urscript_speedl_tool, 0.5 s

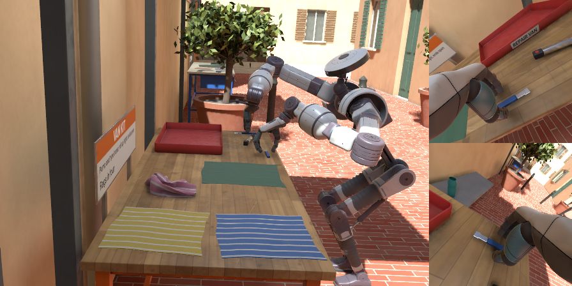R 223 574 2542, 0 100 1, 0 -1 100, 46, tips 22 25 153, 30 90 154, 6 91 154. L 289 573 2099, 0 100 0, 100 0 -1, 45, tips 21 -25 153, 30 -91 154, 5 -91 155. Base. Camera 1459, 1 26 97, 100 -4 0

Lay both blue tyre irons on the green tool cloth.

speedl(in_tool([-0.001, -0.003, 0.035, 0.00, 0.00, 0.00]), a=5) # right
rq_move(156) # right
set_thumb([0.000, 0.000, 0.000]) # right
set_index([0.000, 0.000, 0.000]) # right
set_middle([0.000, 0.000, 0.000]) # right
speedl(in_tool([0.001, -0.002, 0.035, 0.00, 0.00, 0.00]), a=5) # left
rq_move(158) # left
set_thumb([0.000, 0.000, 0.000]) # left
set_index([0.000, 0.000, 0.000]) # left
set_middle([0.000, 0.000, 0.000]) # left
set_base([0.000, 0.000, 0.000])
